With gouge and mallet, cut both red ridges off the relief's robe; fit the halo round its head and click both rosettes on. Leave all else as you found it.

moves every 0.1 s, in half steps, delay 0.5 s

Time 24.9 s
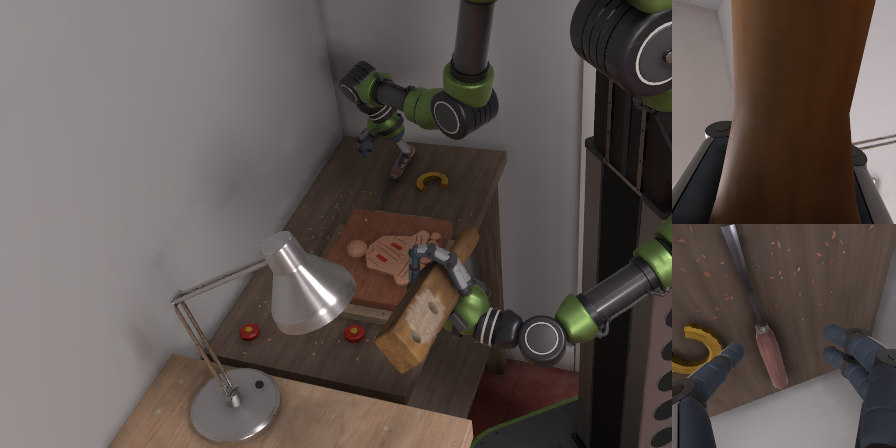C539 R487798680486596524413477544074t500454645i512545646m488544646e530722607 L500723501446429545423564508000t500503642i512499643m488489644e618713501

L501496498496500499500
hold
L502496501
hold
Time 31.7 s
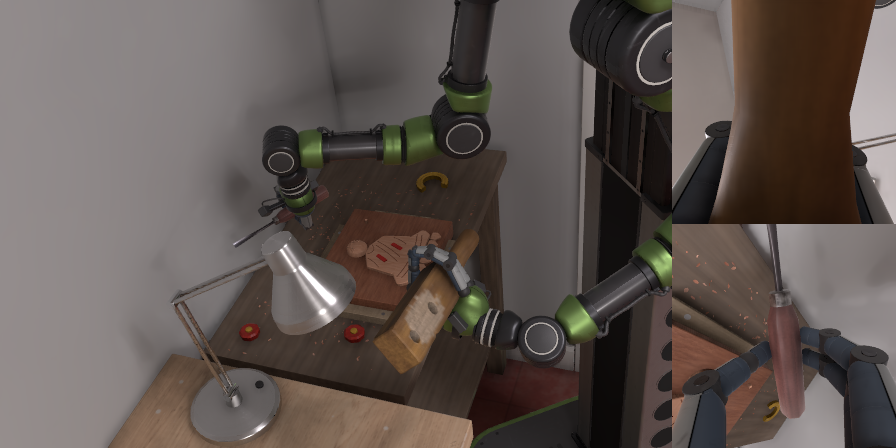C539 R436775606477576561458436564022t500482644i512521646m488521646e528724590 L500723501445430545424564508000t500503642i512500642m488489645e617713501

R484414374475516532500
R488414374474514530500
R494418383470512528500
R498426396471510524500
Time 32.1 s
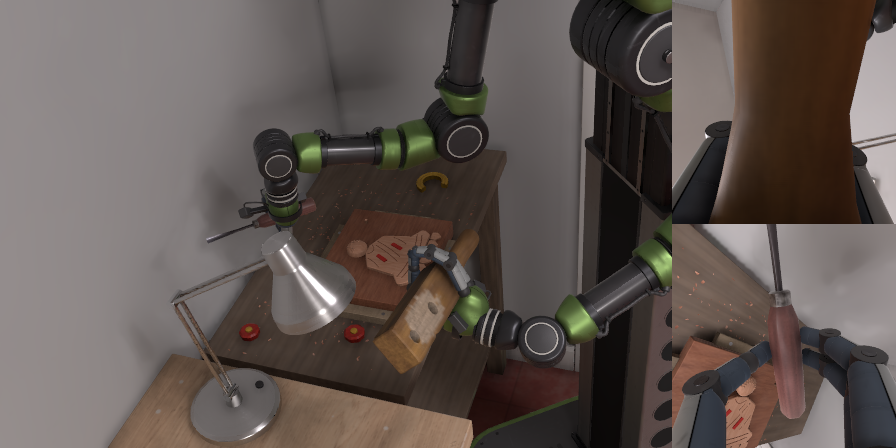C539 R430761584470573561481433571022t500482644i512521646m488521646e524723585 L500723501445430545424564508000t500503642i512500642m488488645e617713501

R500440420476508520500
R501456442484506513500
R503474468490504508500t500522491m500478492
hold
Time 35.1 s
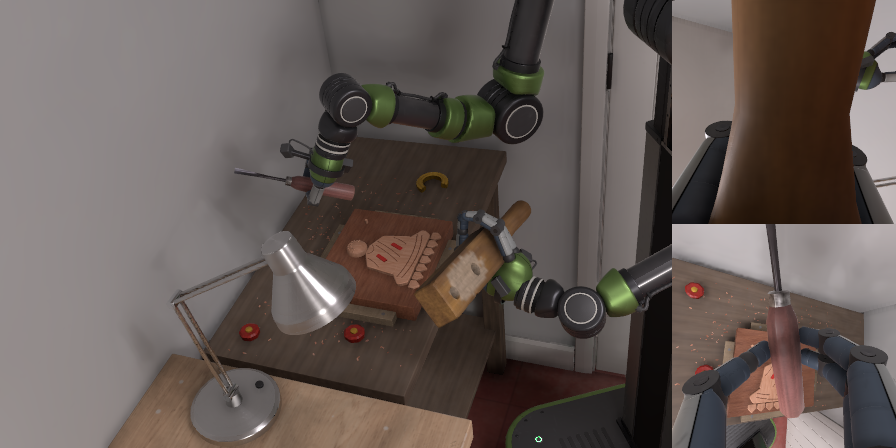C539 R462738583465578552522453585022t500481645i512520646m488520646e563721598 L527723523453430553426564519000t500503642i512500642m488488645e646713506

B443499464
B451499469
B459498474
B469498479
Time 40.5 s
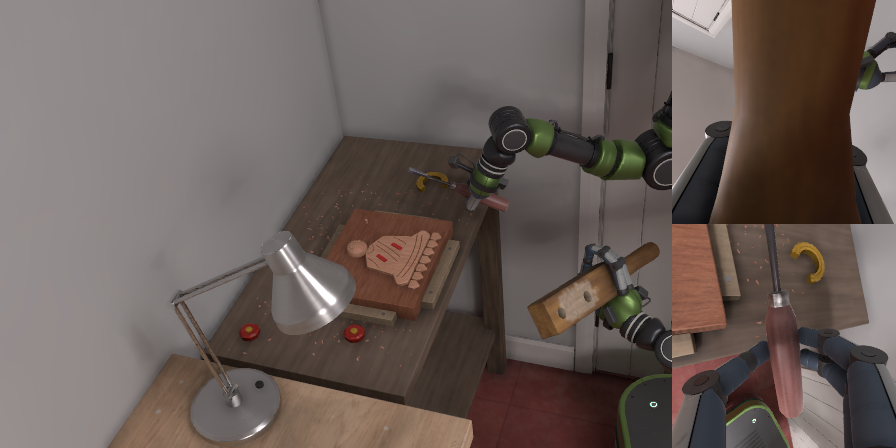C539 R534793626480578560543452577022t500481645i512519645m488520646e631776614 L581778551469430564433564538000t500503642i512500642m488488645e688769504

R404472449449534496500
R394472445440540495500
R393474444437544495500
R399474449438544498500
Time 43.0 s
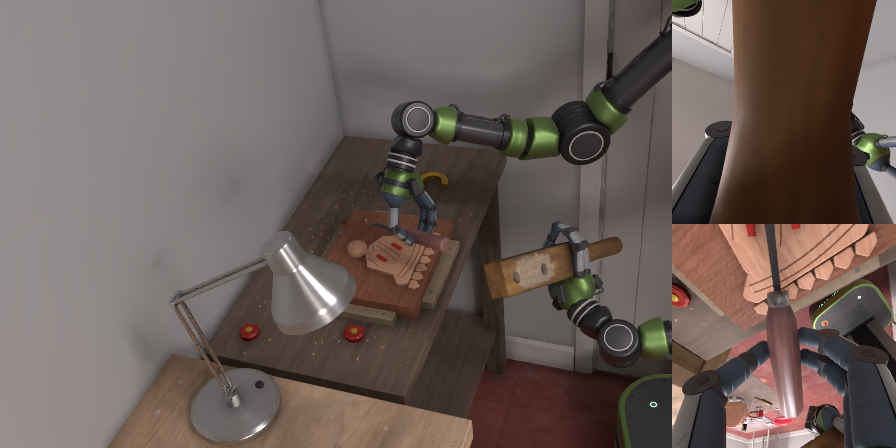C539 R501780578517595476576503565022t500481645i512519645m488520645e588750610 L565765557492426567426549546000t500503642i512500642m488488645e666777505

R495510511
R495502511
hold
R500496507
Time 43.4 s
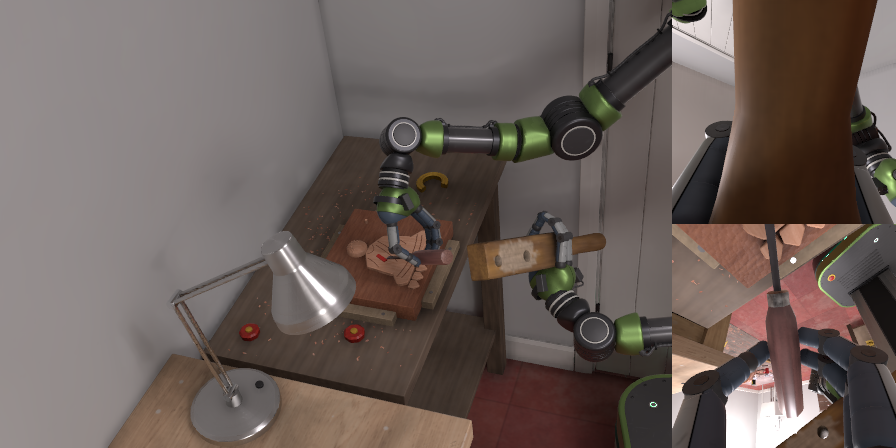C539 R502782565533584457579500561022t500481645i512519645m488520645e583745609 L560761559499426567425545548000t500503642i512500642m488488645e659779505

hold
hold
hold
hold
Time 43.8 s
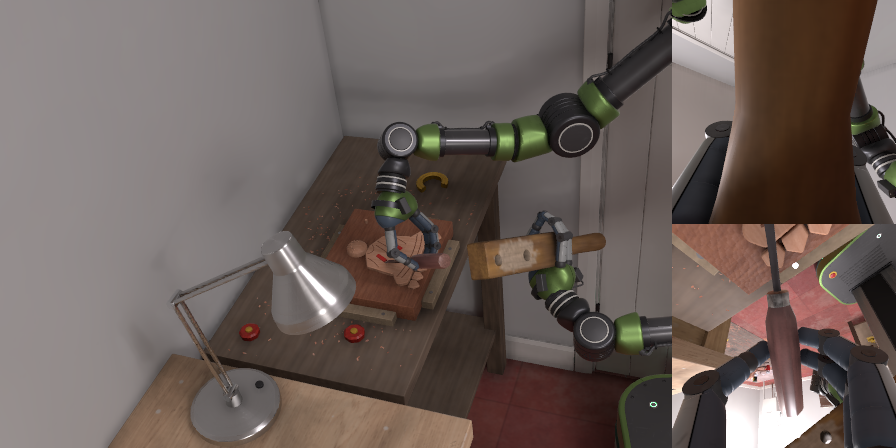C539 R501784567533584457580500561022t500481645i512519645m488520646e582744610 L560761559499426567425545548000t500503642i512500642m488488645e659779505

hold
L502496504
hold
hold
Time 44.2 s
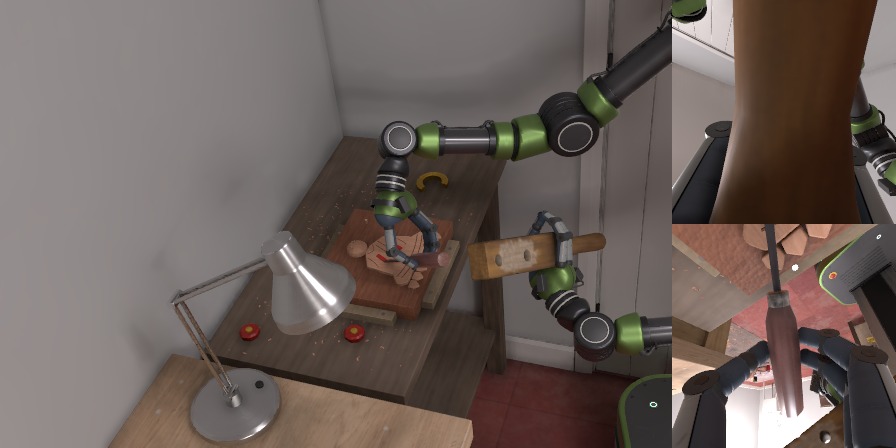C539 R501784567533584457580500561022t500481645i512519645m488520645e582744610 L560761559499426567425545548000t500503642i512500642m488488645e659779505

L502496504
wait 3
L488508514496496512500
L471522524497496518500
R500500503 L451536539498514503500
L437546556497540476500
L425564582493572444500
L429572594491584430500
L469530544491538467500
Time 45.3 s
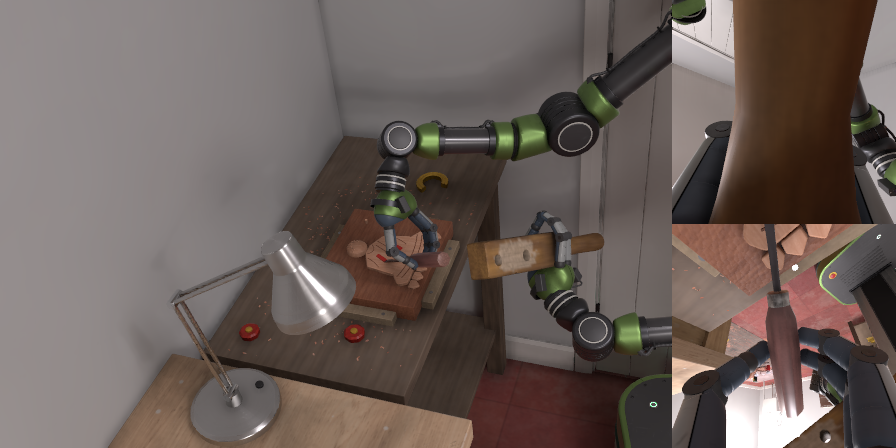C539 R501784567533584457580500560022t500481645i512519645m488520645e582744610 L559762560501426567423542547000t500503642i512500642m488488645e656779505

R502498504 L518472478495478521500
L558438435497438557500
L566436434499434560500
R504498501 L532468471498468528500
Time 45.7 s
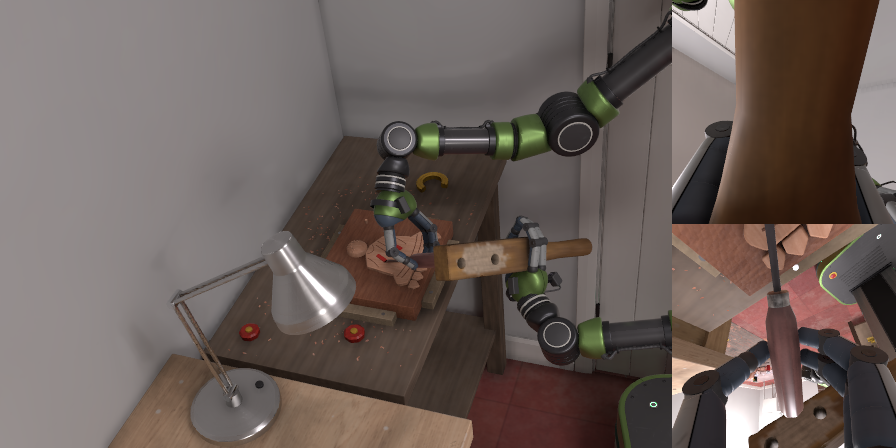C539 R501784567533584457580500560022t500481645i512519645m488520645e582744610 L549770568504425566443552563000t500503642i512500642m488488645e643780507

L486506517498514489500
R500500503 L446550567495562448500
L434570591495582431500
R499498504 L469532547494540467500
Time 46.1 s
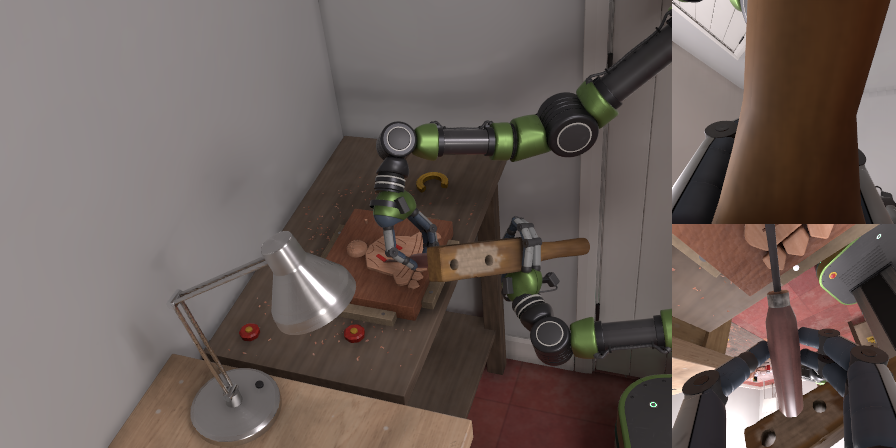C539 R501784567533584457580500560022t500481645i512519645m488520645e582744610 L552767565504426567432547556000t500502642i512499642m488488645e645780506

L517474480496480519500
L556438437497440557500
R506498502 L565434431500434563500
L535464468499466533500i500522485
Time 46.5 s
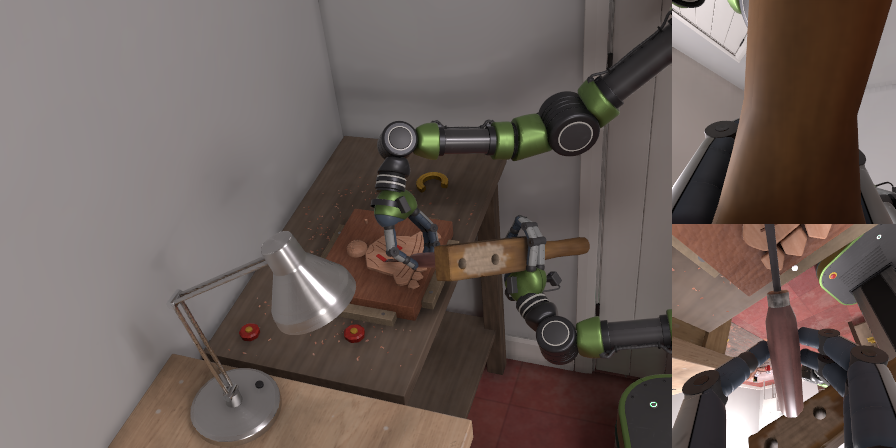C539 R501784567533584457580500560022t500481645i512519645m488520645e582744610 L549771569504425566444553564000t500502642i512499642m488488645e642780507

L489502512497508493500
R499498502 L450544560494554452500
R498498503 L436572592493584429500
L464540555494550459500
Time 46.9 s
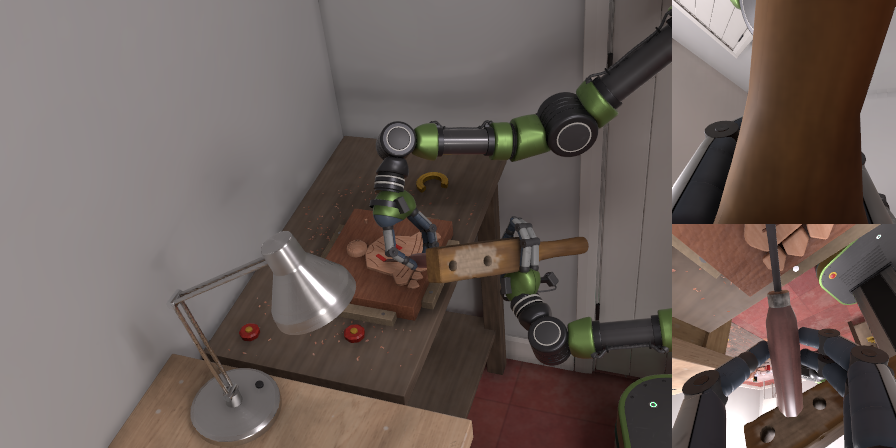C539 R501784567533584457580500560022t500481645i512519645m488520645e582744610 L551768566504426567434549558000t500502642i512499642m488488645e644780506

L510482490496490512500
L550440440499444550500t500482490i500522486m500501500
L568430428500432563500
L542456458498458538500
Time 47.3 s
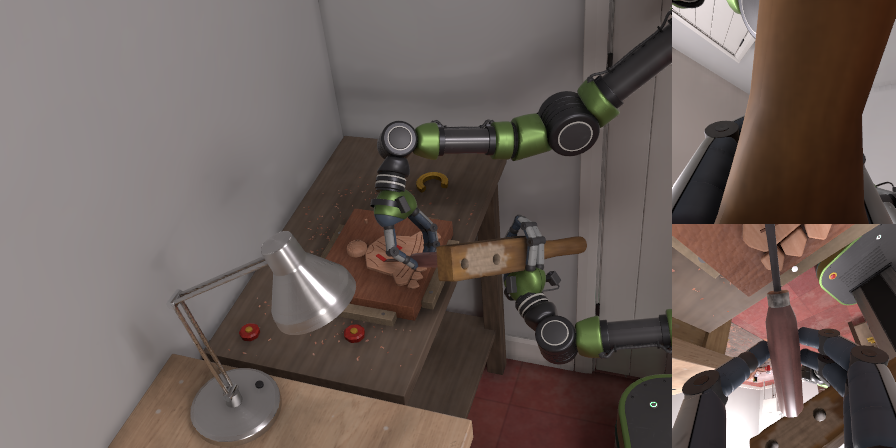C539 R500784567533584457580500560022t500481645i512520645m488520645e582744610 L547772571504425566451556567000t500502642i512499642m488488645e636779508

L499496502497500500500
L459538552496548461500
R499500502 L437572593495582431500
R499500504 L457550568494560449500
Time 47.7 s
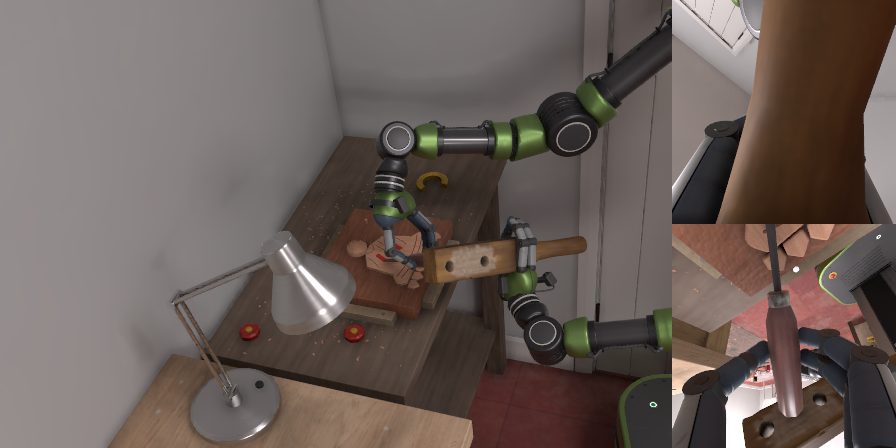C539 R500784567533584457580500560022t500481645i512520645m488520645e582744610 L549770568504425567442553562000t500502642i512500642m488488645e637780508

L500494503494502501500
R505498503 L543446445497450547500
L566428427500430566500
L550446447500448549500
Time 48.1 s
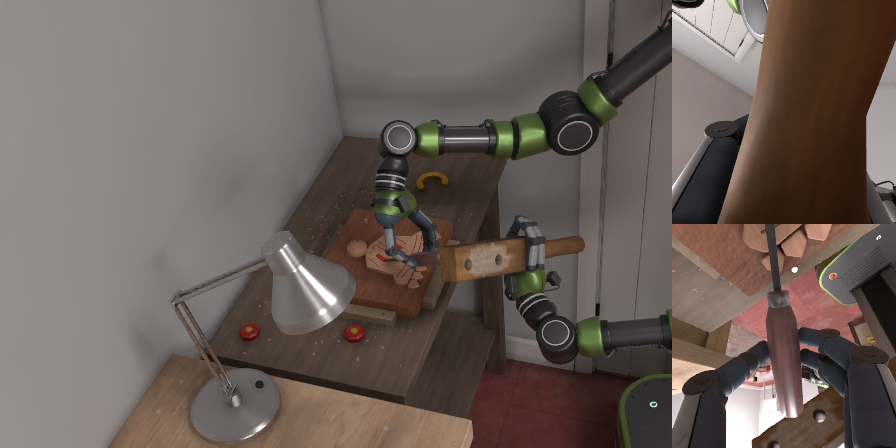C539 R500784568533584457580500560022t500481645i512520645m488520645e582744610 L547772570504425566450556566000t500502642i512499642m488489645e636780508

Rt500524489i500480492m500481493 L510484490498490510500
R500500503 L467528540495536469500
R499500502 L440566585494576435500
L450558578494568442500
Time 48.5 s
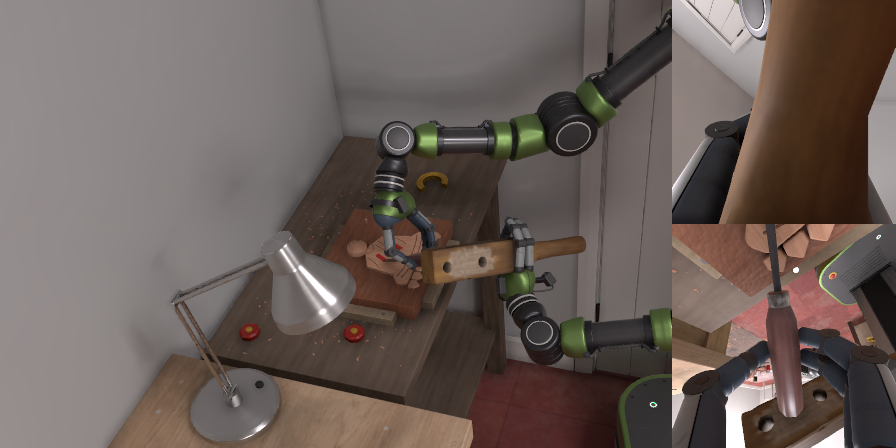C539 R500784568533584457580500561022t500481645i512520645m488520645e582744610 L548771569504426567446555564000t500502642i512499642m488489645e635779508

R499500504 L490506518495514489500
R502498504 L534454455497458539500
L563432427500432563500
R506498502 L557440440500442556500
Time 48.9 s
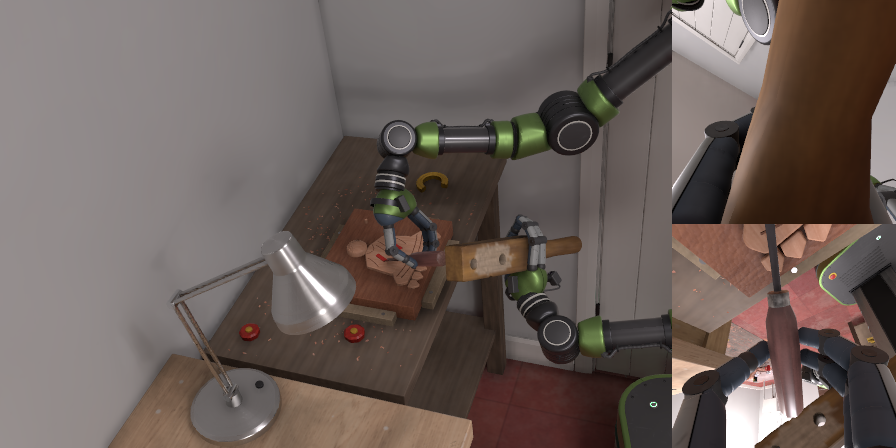C539 R500784568533584457580500560022t500481645i512520645m488520645e582744610 L548771570504425566447555565000t500501642i512499642m488489645e637780508

L520478482497482518500
L477518530496528478500
R499498502 L445558579495570441500
L445564586493576437500
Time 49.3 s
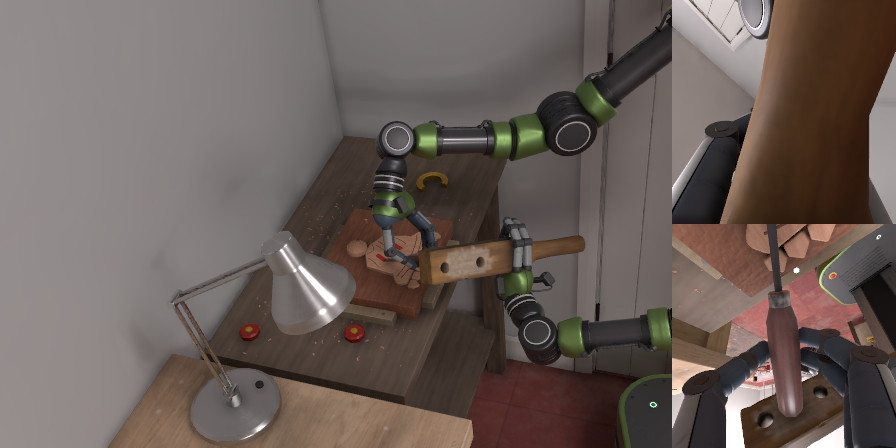C539 R500784568533584457580500560022t500481645i512520645m488520646e582744610 L547772570504426567448556565000t500501642i512499642m488489645e634779508

R499498504 L481518531495526479500
R502498504 L525462464495466531500
R506500502 L559434429497434559500
L562434433499436560500
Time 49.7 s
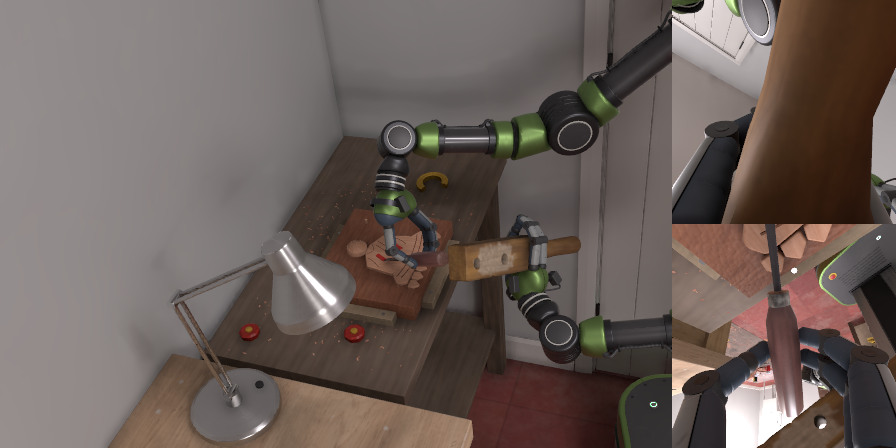C539 R501784568533584457580500560022t500481645i512520645m488520646e582744610 L550769568504426567439551560000t500501642i512499642m488489645e643780507

L527470472499474526500
L483510520498518486500
R499498502 L449552569496562446500
R498500503 L441570591494580432500
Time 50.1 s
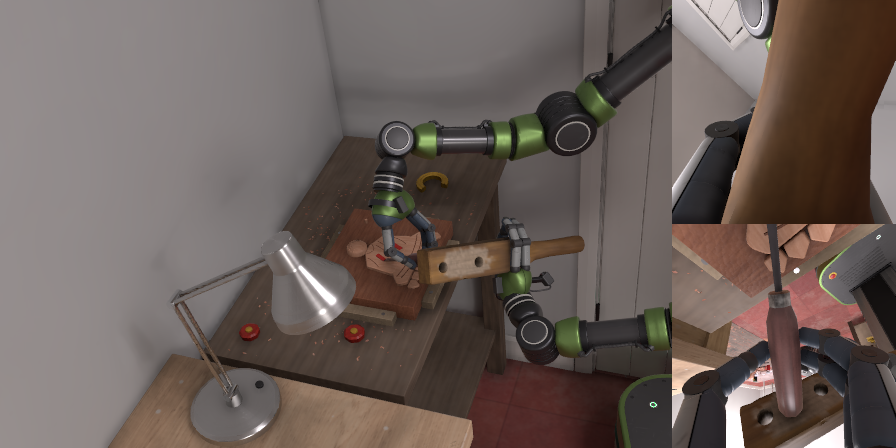C539 R500784568533584457580500560022t500481645i512520645m488520646e582744610 L548771569504426567444554563000t500501642i512499642m488489645e638780507

L475530543495538469500
L515474479496480519500
R506500502 L534450451497458539500
L529456459499466533500
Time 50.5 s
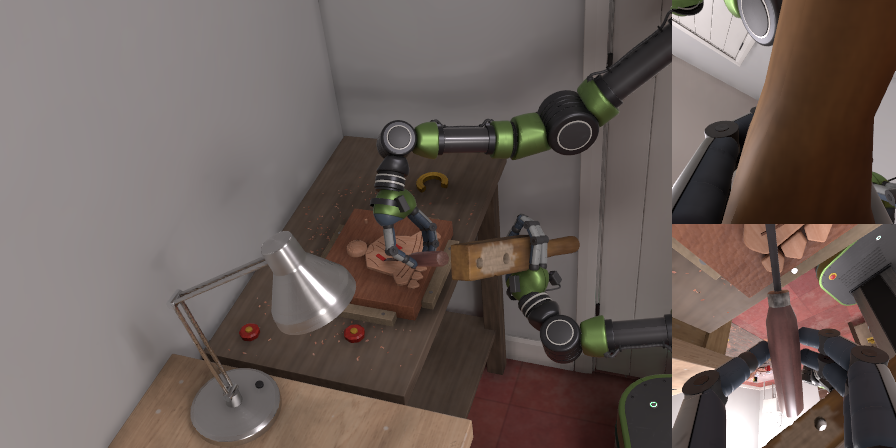C539 R500784568533584457580500560022t500481645i512520645m488520646e582744610 L550769567504426567436550559000t500501642i512499642m488489645e644780507

hold
R500498503
hold
hold
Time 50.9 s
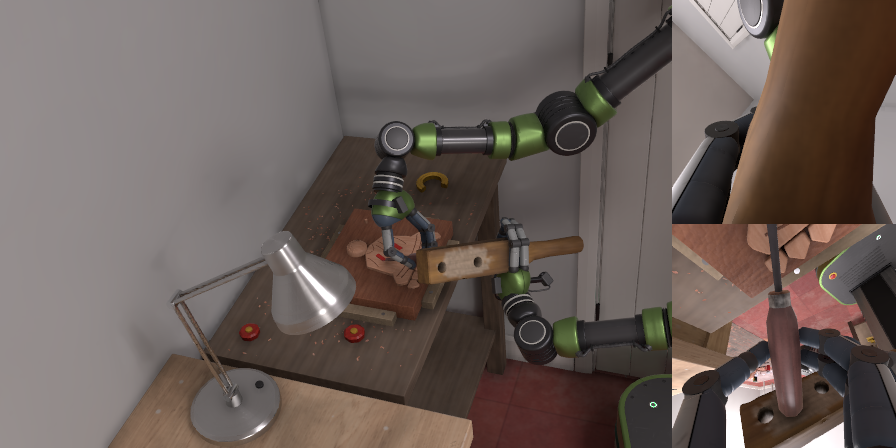C539 R500784568533584457580500560022t500481645i512520645m488520646e582744610 L547772571504426567449556565000t500501642i512499642m488489645e636780508

hold
hold
L519482491491488506500
L527474482488482506500
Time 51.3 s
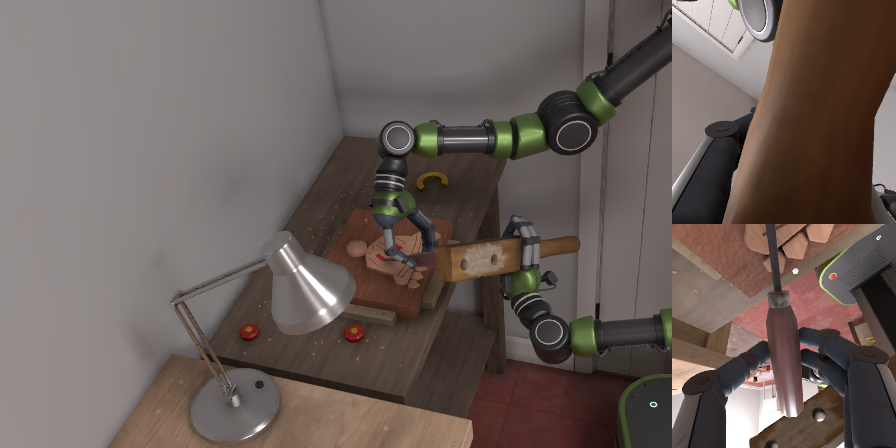C539 R500784568533584457580500560022t500481645i512520645m488520646e582744610 L548769568504426567441552561000t500501642i512499642m488489645e640780507

L512482494487500491500
L485504518490530469500
L458538556493570441500
L450554575493586429500
R500500503 L476522537495540469500
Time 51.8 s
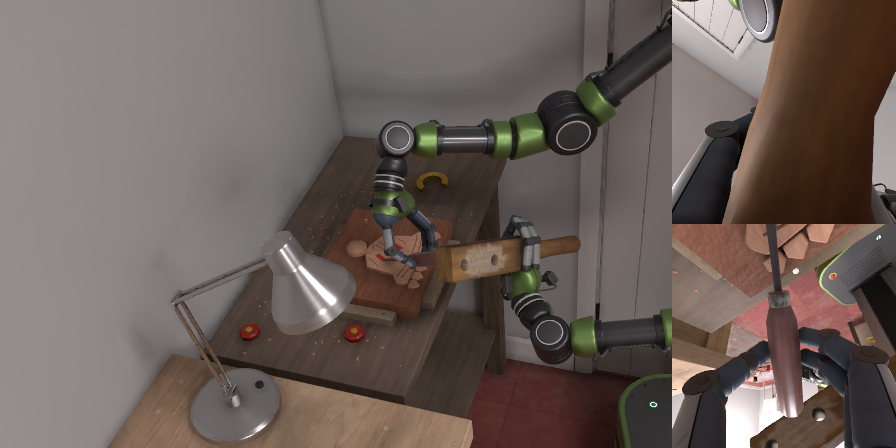C539 R500784568533584457580500560022t500481645i512520645m488520646e582744610 L549769567503426568439553559000t500501642i512499642m488489645e644780507

L514476480497476522500
L546454452496440554500t500481487i500513494m500511494
R504498505 L552448451499438560500
L526472477498470530500t500481488i500515493m500508496
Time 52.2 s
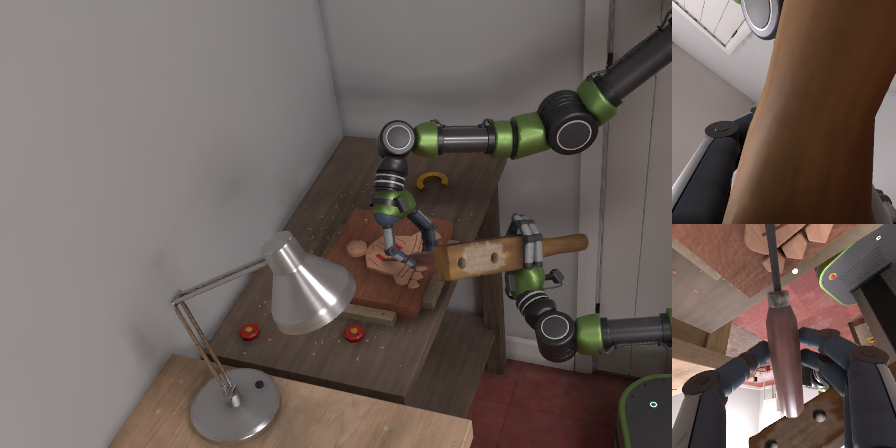C539 R500784568533584457580500560022t500481645i512520645m488520646e582743610 L547771570501428569461563566000t500501642i512499642m488489645e633779508

L492502511497514490500i500518492m500503499
L459538552497562449500
R499500502 L449554572497584432500i500518490m500502499
L476522537496540468500
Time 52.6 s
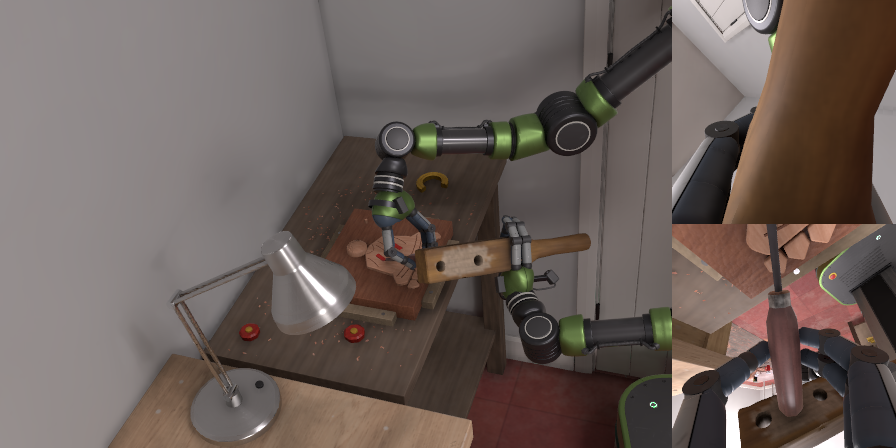C539 R500784568533584457580500560022t500481645i512520645m488520646e582744610 L547771570500429570458564565000t500501642i512499643m488490644e638780507

R502498504500500500500 L514476483497478522500
L547454455496440554500i500515493m500508496
L552446451499438560500
L527470475499470529500i500516492m500505498
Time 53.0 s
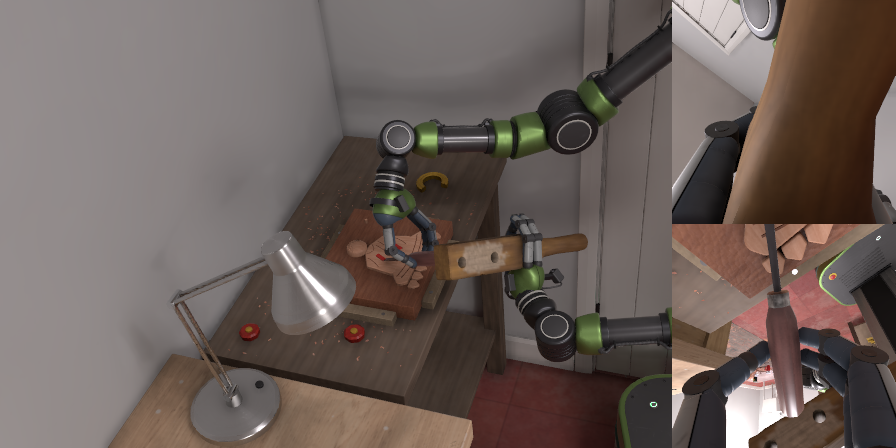C539 R500784568533584457580500561022t500481645i512520645m488520646e582743610 L547771570501428570460564566000t500501642i512498644m488492642e633779508

L492502511497514490500
L459538552497562449500
L449554572497584432500
L478522536496540468500
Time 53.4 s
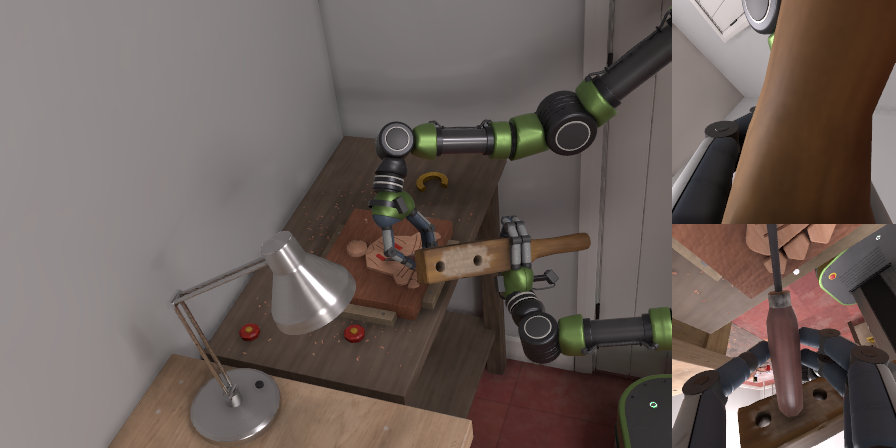C539 R500784568533584457580500560022t500481645i512520645m488520646e582743610 L548769569500429570452562563000t500501642i512498644m488493642e642780507

R502498504 L515476482497478522500
L548454453496442554500m500507497
L552446451499438560500
R502498504 L526472477499470529500
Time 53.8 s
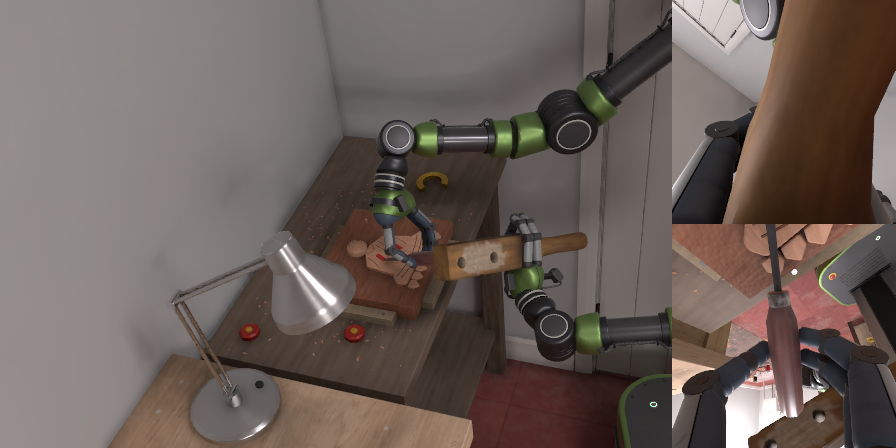C539 R500784568533584457580500561022t500481645i512520645m488520646e582743610 L548769569501429570453562563000t500501642i512498644m488493642e639780507

L492502511497514490500
L459538552497562449500m500504498
L449554572495584433500
L476522534496540468500
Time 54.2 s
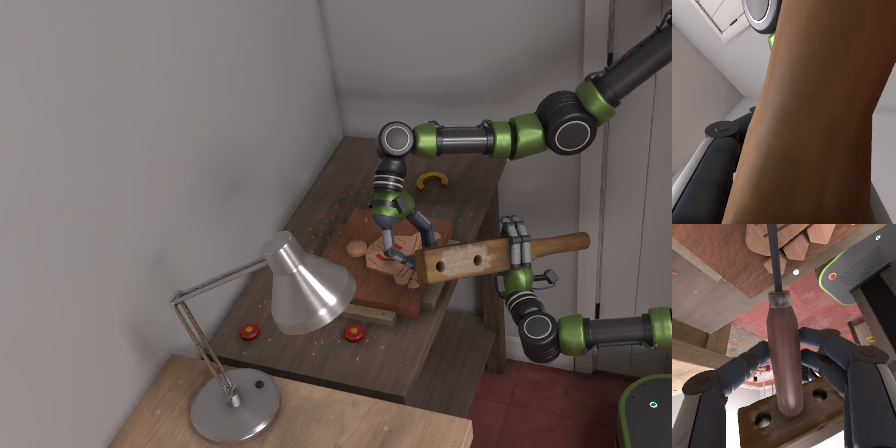C539 R500784568534584457580499560022t500481645i512520645m488520646e582743610 L546770570501429570458564565000t500501642i512498644m488493642e637780507

R501498506 L514476480497478522500
L548454453496440554500m500507497
L552448451499438560500
L526472477498470528500m500505498
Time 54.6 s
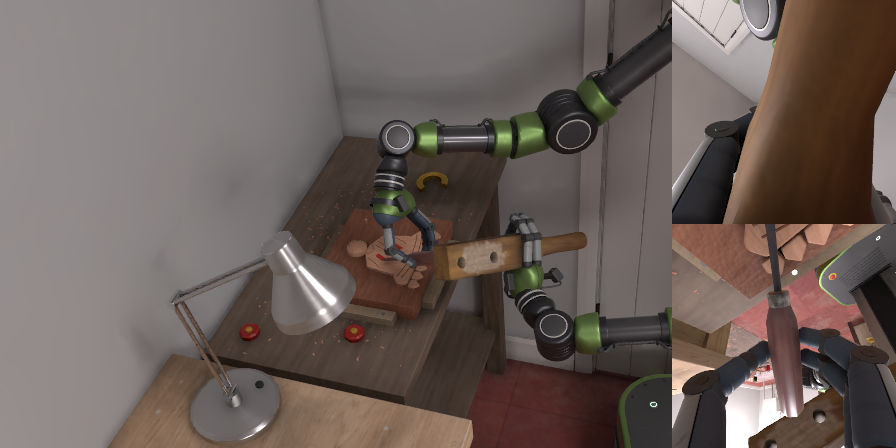C539 R500784568533584457580500561022t500481645i512520645m488520646e581743610 L548769569501429570453562563000t500501642i512498644m488493642e639780507

R502498501 L492502511498514489500
L460538553497562449500
R499500502 L451554573497584432500
L478522536495540469500
